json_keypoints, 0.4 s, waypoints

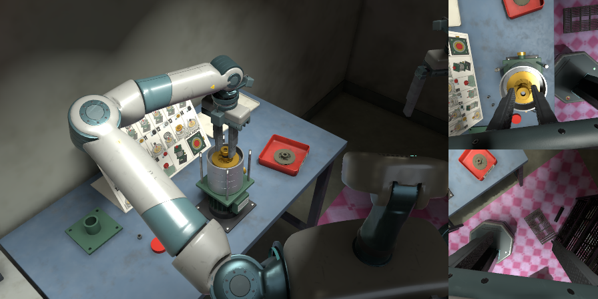R 455 -345 418, 1 0 -100, 0 -100 0, 128. L 533 194 267, 0 0 -100, -70 -71 0, 35. Base. Camera -313 318 1088, 71 -10 -69, -14 -99 0
{"right": {"points": [454.4, -344.9, 538.3, 455.1, -270.9, 418.2, 455.0, -418.9, 418.3]}, "left": {"points": [533.1, 194.0, 387.4, 514.0, 174.0, 267.4, 552.7, 213.3, 267.4]}, "base": [0.0, 0.0, 0.000]}

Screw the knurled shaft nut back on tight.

{"right": {"points": [454.2, -345.0, 538.4, 454.9, -271.1, 418.4, 454.8, -419.1, 418.5]}, "left": {"points": [533.1, 193.6, 388.0, 531.8, 183.6, 268.0, 535.0, 203.5, 268.0]}}
